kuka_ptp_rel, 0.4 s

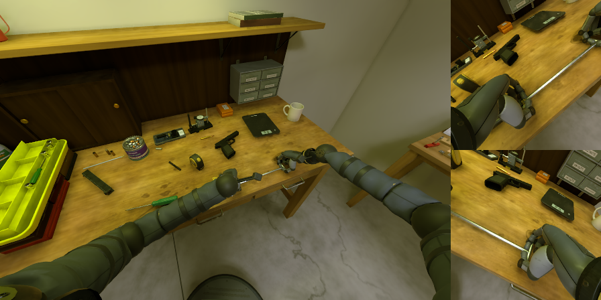R joints 53 46 -70 71 91 -40 -12, 614 -240 -5, -11 23 -97, 89 46 1, 0, tips 22 37 106, 20 55 108, 7 45 63, -10 42 56, -22 42 51. L joints 30 12 -59 99 1 -80 77, 508 -25 -4, 5 -24 -97, -98 -20 0, 0, tips 25 -39 105, 19 -56 108, 7 -45 63, -10 -42 56, -22 -42 51. Torso joints 802. Head 3 46. Camera 128 5 615, 69 4 -72, 5 -100 0

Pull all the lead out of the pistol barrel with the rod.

R: PTP_REL {A1 -0.06, A2 0.13, A3 -0.60, A4 1.93, A5 -1.98, A6 0.61, A7 2.82}
L: PTP_REL {A1 -0.01, A2 0.06, A3 0.02, A4 0.05, A5 0.04, A6 0.02, A7 0.00}
L: GRIP(0.3)
L: SET_index({index_x -0.5, index_y -0.8, index_z 1.3})
L: SET_ring({ring_x 0.4, ring_y -1.1, ring_z -0.7})
